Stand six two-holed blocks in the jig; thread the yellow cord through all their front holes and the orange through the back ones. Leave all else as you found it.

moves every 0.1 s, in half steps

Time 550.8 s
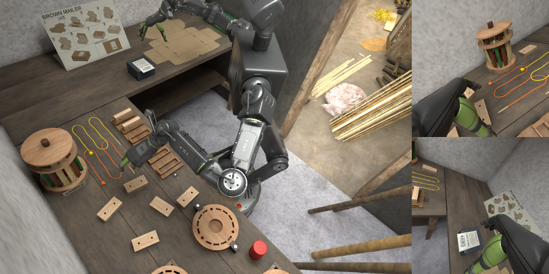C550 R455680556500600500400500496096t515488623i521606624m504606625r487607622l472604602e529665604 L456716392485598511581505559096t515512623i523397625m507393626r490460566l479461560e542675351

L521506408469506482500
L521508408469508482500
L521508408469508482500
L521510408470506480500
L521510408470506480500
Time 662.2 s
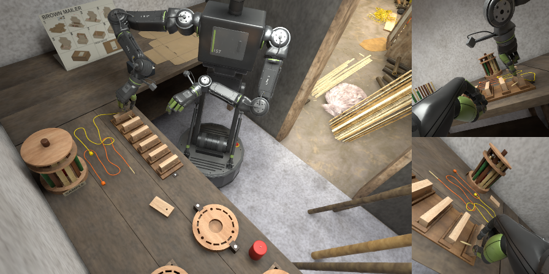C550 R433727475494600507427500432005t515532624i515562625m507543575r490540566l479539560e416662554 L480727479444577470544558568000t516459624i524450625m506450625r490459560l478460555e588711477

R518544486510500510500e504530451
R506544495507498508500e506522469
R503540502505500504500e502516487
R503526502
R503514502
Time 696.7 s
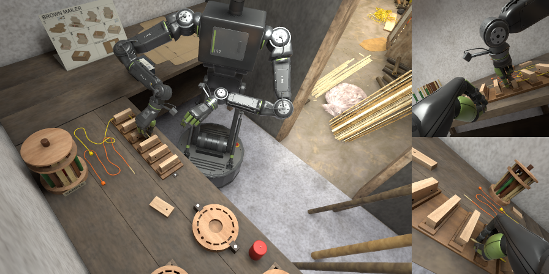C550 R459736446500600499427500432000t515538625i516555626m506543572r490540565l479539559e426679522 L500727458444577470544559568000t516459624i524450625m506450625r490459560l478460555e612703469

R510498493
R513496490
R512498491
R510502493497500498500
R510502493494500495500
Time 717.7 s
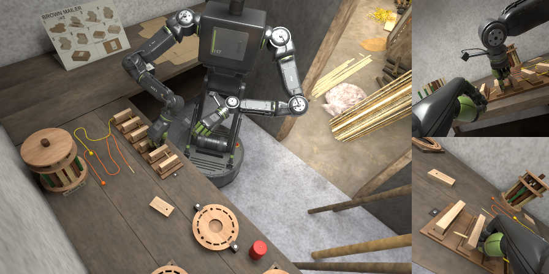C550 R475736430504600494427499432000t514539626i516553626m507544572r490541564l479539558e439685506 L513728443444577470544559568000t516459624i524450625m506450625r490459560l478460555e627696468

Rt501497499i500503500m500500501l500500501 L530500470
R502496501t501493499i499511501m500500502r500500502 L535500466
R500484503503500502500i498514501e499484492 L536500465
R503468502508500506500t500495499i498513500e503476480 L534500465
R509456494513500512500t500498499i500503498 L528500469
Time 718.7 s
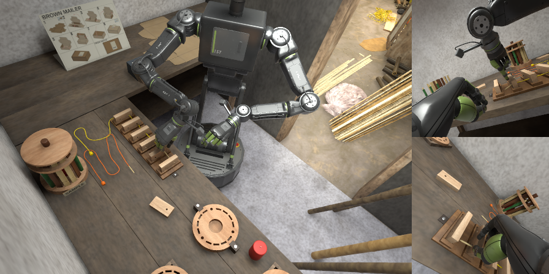C550 R483728422487598514427500432006t515532624i515562626m507544574r490541566l479539559e453679490 L524728431444577470544559568000t516459624i524450625m506450625r490459560l478460555e637690469

R515546486513500512500
R505546496510500510500
R500540503
R500528503
R499514502
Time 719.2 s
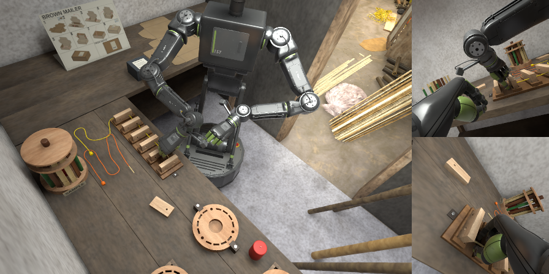C550 R484737421481596520427500432006t515532624i515562626m507544574r490541566l479539559e461682486 L524727431444577470544559568000t516459624i524450625m506450625r490459560l478460555e637691469

R500506503
hold
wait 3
R499500502
R497500500
hold
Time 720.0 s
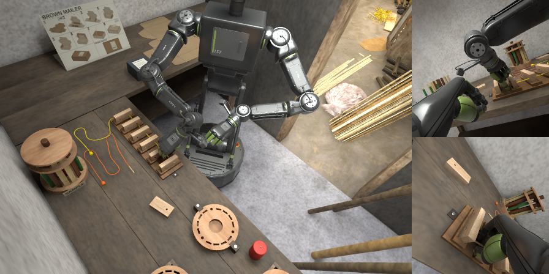C550 R484738420481596520427499432006t515532624i515562626m507544574r490541566l479539559e461683487 L524728431444577470544559568000t516459624i524450625m506450625r490459560l478460555e637691469

hold
hold
R499502504t500503501i501493500
R499504504
R498504503t500504500i501492499
Rt500506499i501493499e501490496
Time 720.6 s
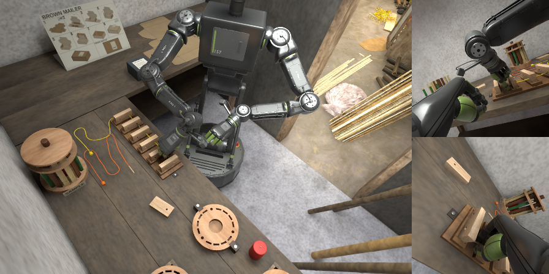C550 R484738421481596520427500432000t515535625i516554626m507544574r490541566l479539559e461683487 L524727431444577470544559568000t516459624i524450625m506450625r490459560l478460555e637691469

Rt499506500
Rt500501500i500499500
R500500503497500498500i500499499m500500499r500500499
R499498502492500494500l500500499
R498496503487500488500t500501499m500500498
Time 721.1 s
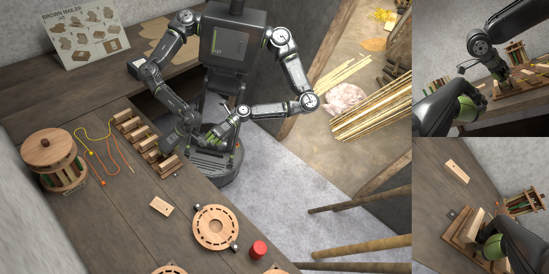C550 R484738421484597516427499432000t515536625i516553625m507544574r490541565l479539559e459682487 L524728431444577470544559568000t516459624i524450625m506450625r490459560l478460555e637690469

R496494502480500483500r500500499
R496494502479500482500
R496496502480500483500
R498498503487500488500
R499498502490500493500
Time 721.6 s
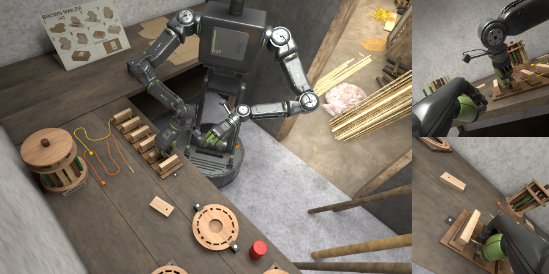C550 R483736420499600500427499432000t515536624i516553625m507544572r491541565l479539558e450684494 L524727431444577470544559568000t516459624i524450625m506450625r490459560l478460555e637690469

R502500501495500496500
hold
hold
R499500502
R500500500
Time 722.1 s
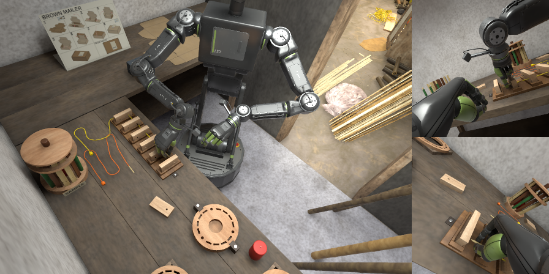C550 R483736420500600499427499432000t515536624i516553625m507544572r491541565l479539558e450684495 L524728431444577470544559568000t516459624i524450625m506450625r490459560l478460555e637690469

R504500495
R507502490
R508502489
R510500490498500499500
R509500494495500496500
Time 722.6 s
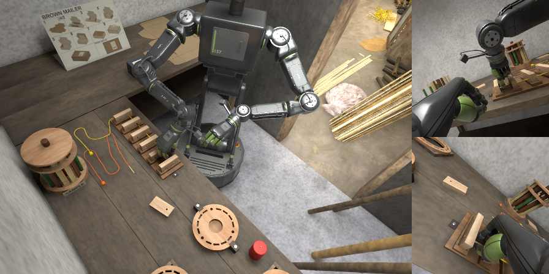C550 R486736417500600499427499432000t515536624i516553625m507544572r491541565l479539558e452684493 L524728431444577470544559568000t516459624i524450625m506450625r490459560l478460555e637690469

R508500496494500495500
R505502496492500494500
R504502498494500495500
hold
R502500501498500499500
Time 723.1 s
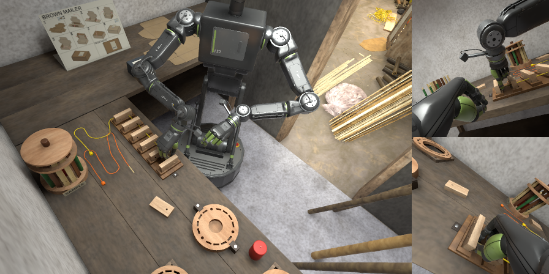C550 R487736416504600494427499432000t515536624i516553625m507544572r491541565l479539558e451685494 L524727431444577470544559568000t516459624i524450625m506450625r490459560l478460555e637690469

hold
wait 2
R499500502t500501500i500499500
Rt500499500i500501500
R498500503t500496500i500503500
R493502512503500502500t500495500i499505500
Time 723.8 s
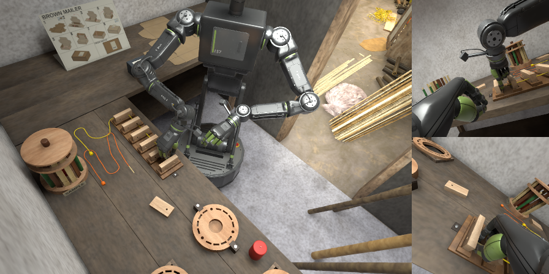C550 R487736416504600494427499432000t515535624i516554625m507544572r491541565l479539558e451685494 L524728431444577470544559568000t516459624i524450625m506450625r490459560l478460555e637690469

R488504519506500505500t500497500i499507500
R487504520508500506500m500500501r500500501l500500501
R488504519506500505500
Rm500500501
Rm500500501
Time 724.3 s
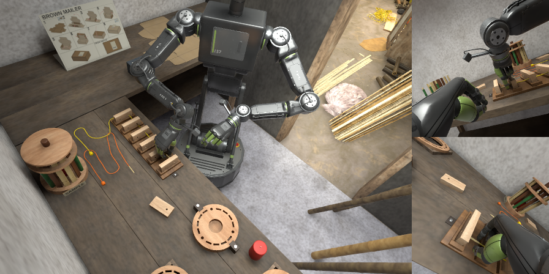C550 R484737420501600499427500432005t515532624i515561625m507544573r491540565l479539559e449685495 L524727431444577470544559568000t516459624i524450625m506450625r490459560l478460555e637690469

hold
hold
R499502502t500505500i501495500
R497502500
Rt500505500i501495500
Rt500505500i500495500
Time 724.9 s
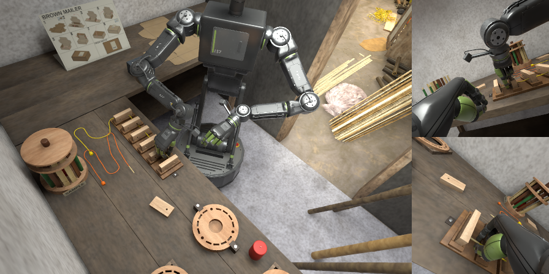C550 R483737420501600499427500432000t515537624i516556626m507544574r491540566l479539559e449685495 L524728431444577470544559568000t516459624i524450625m506450625r490459560l478460555e637690469

Rt500504500i500495500
R500500500
R504498498497500500500t500501499i500498499
R509498494497500498500t500504499i501496499m500500499l500500499
R512498491495500496500r500500499
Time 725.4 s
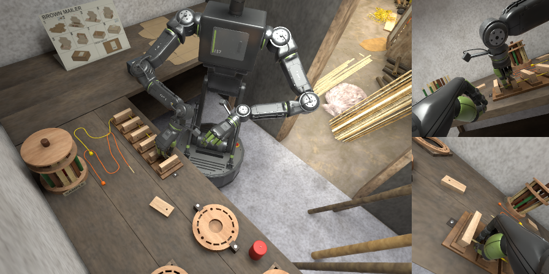C550 R484736419502600497427499432000t515538625i516554626m507544574r491540565l478539559e450685495 L524727431444577470544559568000t516459624i524450625m506450625r490459560l478460555e637690469

R513500490495500496500
R513500490495500496500
R512500491495500496500e503492492
Re501494496
hold
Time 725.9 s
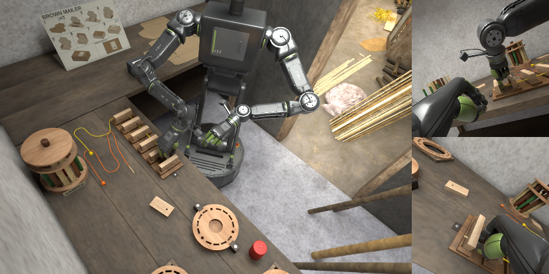C550 R487736416504600494427499432000t515538625i517554626m507544573r491540565l478539558e451685494 L524728431444577470544559568000t516459624i524450625m506450625r490459560l478460555e637690469

R500502503
hold
Rm500500499
Rt500501499i500499499
R500500503t500497499i499504499m500499501r500500501l501500501
Rt500494499i499507499
R498500503t500494500i499507500l500500501
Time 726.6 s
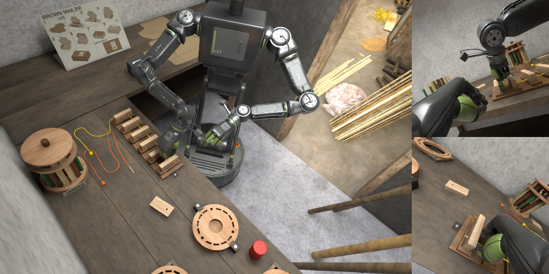C550 R487736416504600494427499432001t515534624i516559625m507543574r491540565l479539559e451685494 L524727431444577470544559568000t516459624i524450625m506450625r490459560l478460555e637690469

R493500510502500501500
R488500516503500502500
R486502519505500504500
R484502521505500504500
R486502519505500504500
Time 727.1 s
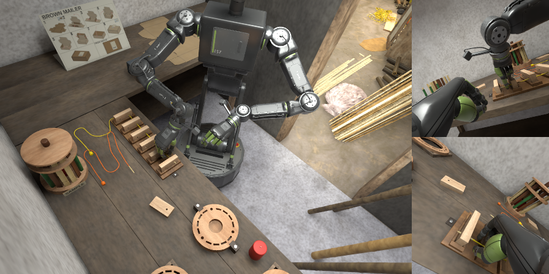C550 R483736421502600497427499432006t515532624i515562626m507543574r491540566l478539559e449685496 L524727431444577470544559568000t516459624i524450625m506450625r490459560l478460555e637690469

R489502514505500504500
R494500508
hold
hold
R500502503
Rt500505500i500494500
